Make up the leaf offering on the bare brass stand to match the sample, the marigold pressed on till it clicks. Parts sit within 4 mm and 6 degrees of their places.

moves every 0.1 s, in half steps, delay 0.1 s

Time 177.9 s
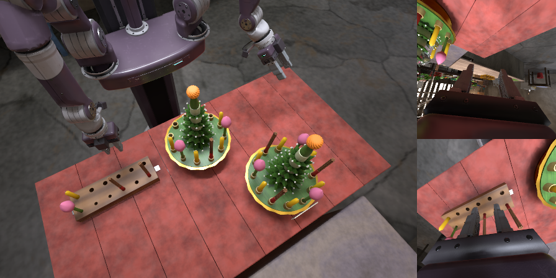C562 R407673332502600499597499525033e400550352 L562649399564568465547500588056e504544430

R413520435499494504500
R417520437499494504500
R417520437499494504500
R416520434499494502500
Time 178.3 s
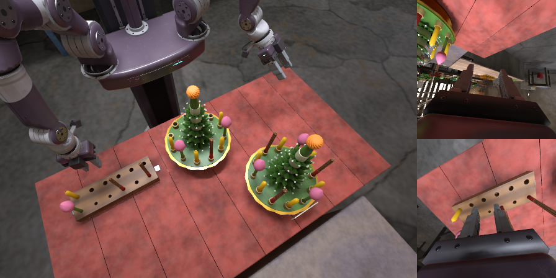C562 R389678318502600499595499530033e388556343 L562649399564568466547500588056e504544430

R419522437499496502500
R422524440499496504500
R437524453
R456520467499498502500
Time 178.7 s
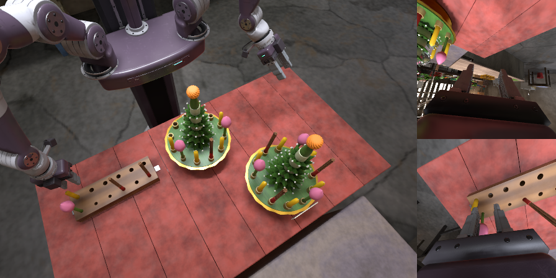C562 R370683303501600500594499534033e378566336 L562649399564568466547500588056e504544430

R474514482
hold
hold
R499498502
